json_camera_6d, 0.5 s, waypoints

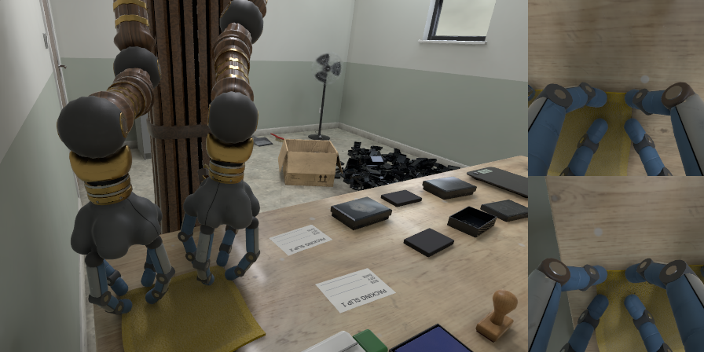R -216 192 550, 3 91 41, 96 9 -28, 39, tips 0 -29 179, 30 0 179, 0 30 179, -28 0 178. L -91 171 613, -14 93 32, 28 -28 92, 39, tips 0 29 179, 29 0 179, 0 -30 179, -29 0 179. Camera 1297, 4 -92 -38
{"right": {"position": [-0.216, 0.192, 0.550], "rotation": [0.293, -0.405, 0.866, 0.956, 0.092, -0.280], "gripper": 0.039, "thumb": [0.000, -0.029, 0.179], "index": [0.030, 0.000, 0.179], "middle": [0.000, 0.030, 0.179], "ring": [-0.028, 0.000, 0.178]}, "left": {"position": [-0.091, 0.171, 0.613], "rotation": [-0.948, -0.224, 0.224, 0.282, -0.275, 0.919], "gripper": 0.039, "thumb": [0.000, 0.029, 0.179], "index": [0.029, 0.000, 0.179], "middle": [0.000, -0.030, 0.179], "ring": [-0.029, 0.000, 0.179]}}

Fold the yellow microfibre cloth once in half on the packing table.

{"right": {"position": [-0.209, 0.195, 0.555], "rotation": [0.296, -0.412, 0.862, 0.955, 0.099, -0.281], "gripper": 0.020, "thumb": [0.000, -0.019, 0.179], "index": [0.019, 0.000, 0.179], "middle": [0.000, 0.019, 0.179], "ring": [-0.020, 0.000, 0.179]}, "left": {"position": [-0.099, 0.175, 0.611], "rotation": [-0.943, -0.238, 0.235, 0.297, -0.273, 0.915], "gripper": 0.019, "thumb": [0.000, 0.019, 0.179], "index": [0.020, 0.000, 0.179], "middle": [0.000, -0.019, 0.179], "ring": [-0.020, 0.000, 0.179]}}
